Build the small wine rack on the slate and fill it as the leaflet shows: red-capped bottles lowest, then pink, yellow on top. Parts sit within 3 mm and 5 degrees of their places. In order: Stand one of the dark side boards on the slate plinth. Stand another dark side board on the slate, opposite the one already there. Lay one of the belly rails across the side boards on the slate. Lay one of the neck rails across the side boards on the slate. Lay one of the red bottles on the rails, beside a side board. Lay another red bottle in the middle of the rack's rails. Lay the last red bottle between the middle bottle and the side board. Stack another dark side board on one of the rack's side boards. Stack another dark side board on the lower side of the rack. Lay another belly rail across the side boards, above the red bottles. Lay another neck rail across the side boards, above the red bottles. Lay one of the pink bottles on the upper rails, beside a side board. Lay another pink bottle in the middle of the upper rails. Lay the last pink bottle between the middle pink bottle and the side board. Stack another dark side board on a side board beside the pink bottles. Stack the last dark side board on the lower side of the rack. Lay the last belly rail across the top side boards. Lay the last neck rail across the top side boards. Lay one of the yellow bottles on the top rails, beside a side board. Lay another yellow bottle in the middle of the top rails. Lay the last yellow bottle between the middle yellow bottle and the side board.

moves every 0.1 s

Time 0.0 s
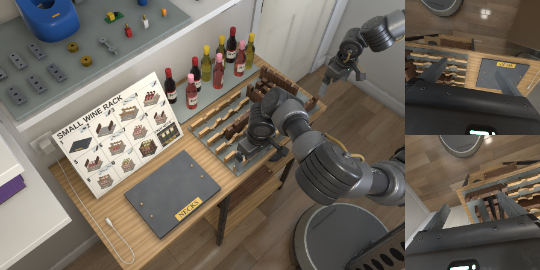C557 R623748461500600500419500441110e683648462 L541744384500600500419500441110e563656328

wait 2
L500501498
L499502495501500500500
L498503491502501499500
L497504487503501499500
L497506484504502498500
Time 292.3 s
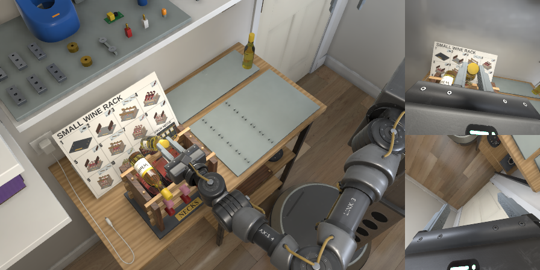C557 R651733553500600500401500486110e710645548 L472716384436514576576500564024e559692287

L501500499
L503500498
L506503495500500500500
L509505491499500499500
L513511486498500497500
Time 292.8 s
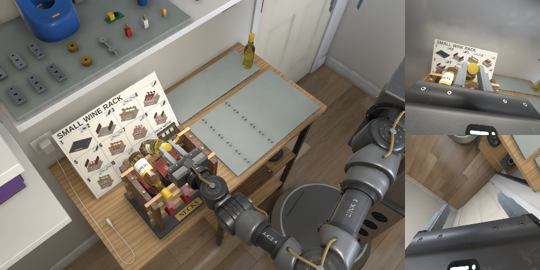C557 R651733553500600500401500486110e710645548 L474718381436515576576500564024e561693285

L516516483496500496500
L519527480492500493500e520502489
L519531479489500491500e519502490
L519536479488500489500e516501492
L516537481488500489500
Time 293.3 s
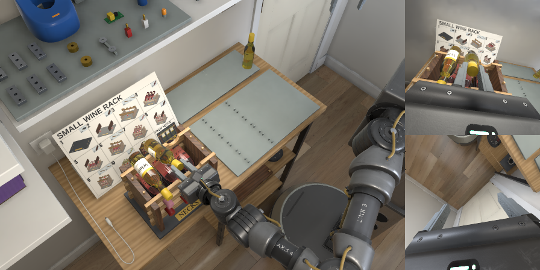C557 R652733553500600500401500486110e710645548 L482731372439532572576500564024e569694280

L513536485489500490500
L510533489491500492500
L506526493493500493500
L504520495494500495500
L502513497496500496500
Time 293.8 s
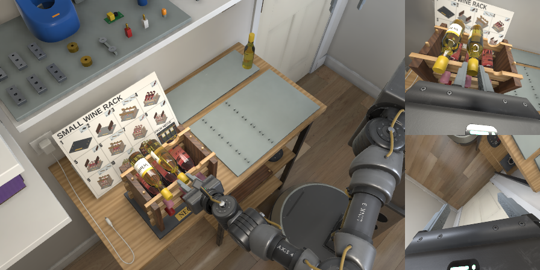C557 R651733553500600500401500486110e710645548 L486745367443546568576500564023e570692280

L502508498497500497500
L501504499
hold
hold
L500502500498500498512
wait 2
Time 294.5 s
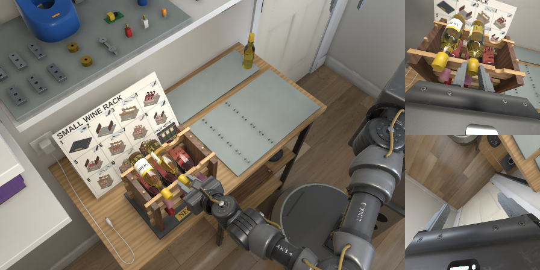C557 R651733553500600500401500486110e710645548 L486746367444549567576500565034e569692280

L500499500
hold
hold
hold
L500497500500500500512
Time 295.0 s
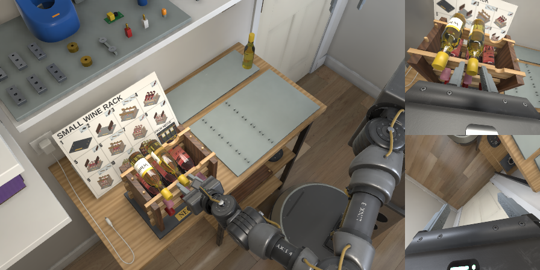C557 R651733553500600500401500486110e710645548 L486746367444550566576500565036e569692280

L500494500
L500486501
L501479504
L504475510499501500500
L507475516
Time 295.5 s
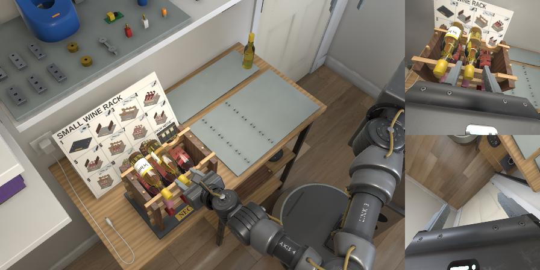C557 R651733553500600500401500486110e710645548 L487739369444550566577500564048e570691280

L510480527498502499500e489502506
L513488537498503499500
L516495547497504499500
L518500553497504498500
L520502556497504498500
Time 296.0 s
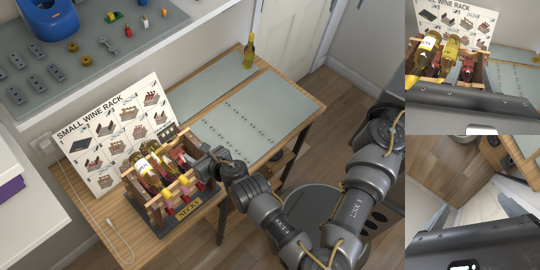C557 R651733553500600500401500486110e710645548 L494733388449554567580501560048e559690286

L521503557497505498500
L521503557497505499500
L520503557497505499500
L521504557497505499500
L521504556497504498500e459493554
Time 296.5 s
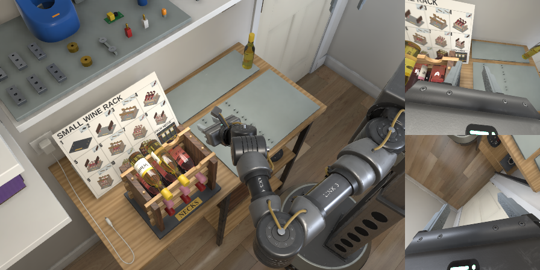C557 R651733553500600500401500486110e710645548 L505735416455558568585503553048e538688306

L521503557497505498500e460491558
L521503557497505499500e463489563
L521504556497505499500e469489565
L521503556497505499500
L521503557497505498500
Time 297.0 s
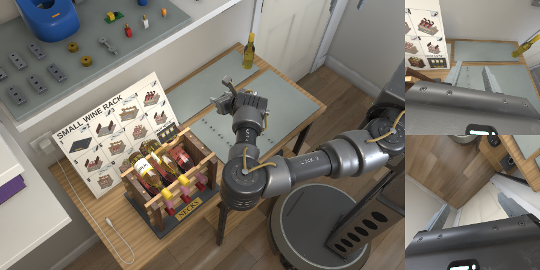C557 R651733553500600500401500486110e710645548 L516737442462562568588503547048e522683338

L521504557498505498500
L521504556498504499500
L521503556497504499500e496493567
L521503556497505499500e501491563
L521503556498505499500
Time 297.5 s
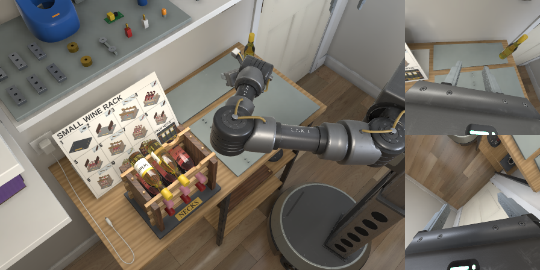C557 R651733553500600500401500486110e710645548 L528739473470567568592503538048e519680373

L521503555498505499500
L521503556498505498500
L521503556498505498500
L521504556498505499500
L521504556498505499500e521500552
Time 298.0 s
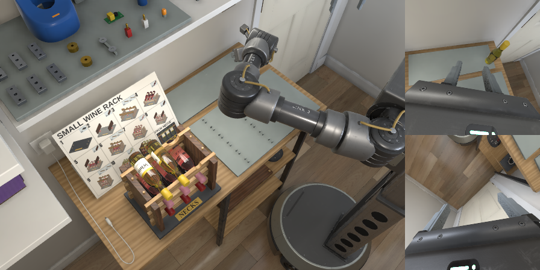C557 R651733553500600500401500486110e710645548 L539741502477570567595502530048e526680401

L521503556498505499500
L520503555498505499500
L521504555499505499500
L519506551499505499500
L516507545499504499500
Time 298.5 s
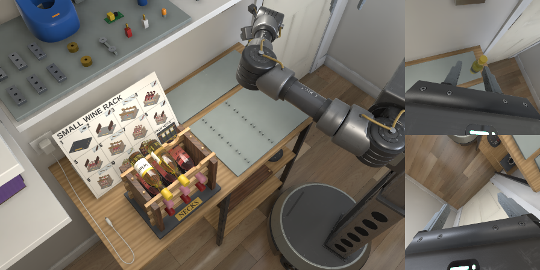C557 R651733553500600500401500486110e710645548 L551743529485573566598501521048e541682426

L512509535499503499500
L509510525500502499500
L504509515500501500500
L502506507500501500500
L500502502
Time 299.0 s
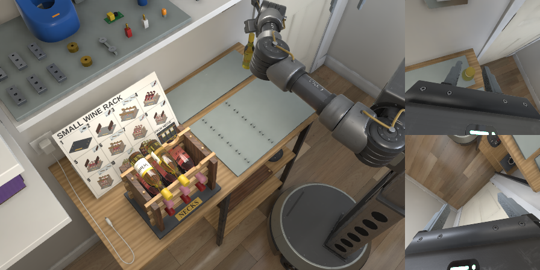C557 R652733553500600500401500486110e710645548 L555747541488574566598500518048e551685436

hold
hold
hold
L500502500500500500490
L500505500
L500511500
